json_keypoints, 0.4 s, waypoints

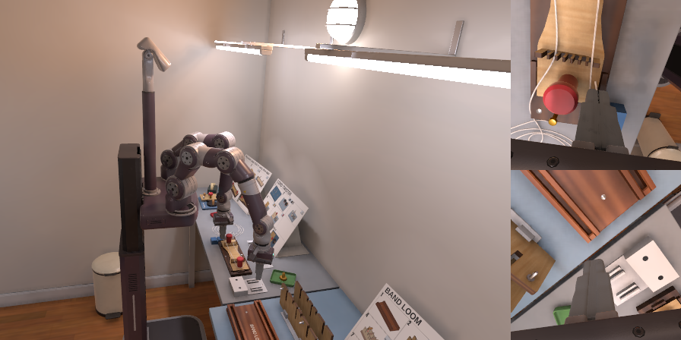R 336 -466 142, 0 0 -100, -87 49 0, 0. L 289 -5 63, 0 0 -100, -100 0 0, 0. Base. Camera -86 -1591 992, 30 90 -32, 95 -29 7
{"right": {"points": [335.1, -465.9, 261.7, 344.3, -470.6, 141.8, 326.9, -460.8, 141.7]}, "left": {"points": [289.4, -4.8, 183.5, 279.0, -4.9, 63.5, 299.0, -4.8, 63.4]}, "base": [0.0, 0.0, 0.000]}

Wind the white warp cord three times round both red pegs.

{"right": {"points": [336.2, -465.2, 261.8, 345.3, -470.1, 141.8, 327.9, -460.2, 141.7]}, "left": {"points": [331.9, 34.3, 183.6, 321.4, 35.6, 63.6, 341.5, 34.3, 63.6]}, "base": [-0.3, 0.0, 0.000]}
